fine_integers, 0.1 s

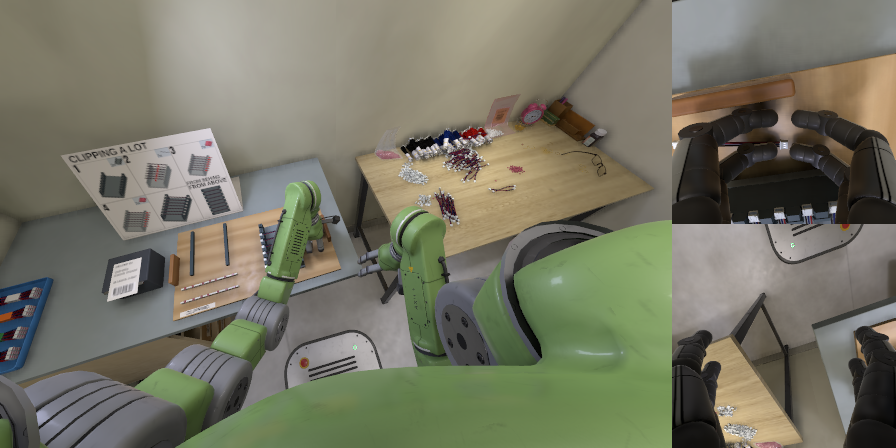R 282 -220 112, 9 -3 -100, 29 96 0, 126, tips 18 -79 144, 18 78 144, -18 78 144, -18 -78 144. L 471 -43 11, -1 -6 -100, -99 14 0, 11, tips 18 14 131, 18 -13 130, -18 -14 130, -18 14 131. Base. Camera 99 -19 714, 51 -13 -85, -25 -97 0
28195,-21962,11234,4409,30116,-209,12610,1842,-7866,14417,1842,7830,14440,-1842,7830,14440,-1842,-7832,14439,47069,-4332,1141,20263,-23422,630,1085,1844,1361,13059,1842,-1323,13044,-1842,-1360,13046,-1842,1362,13054,0,0,0

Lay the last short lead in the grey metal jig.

28188,-21980,11231,4408,30104,-214,12610,1842,-7911,14387,1842,7865,14424,-1842,7865,14424,-1842,-7867,14424,47071,-4364,1066,20284,-23415,638,701,1844,1061,13059,1842,-1023,13044,-1842,-1060,13046,-1842,1062,13054,4,2,-1
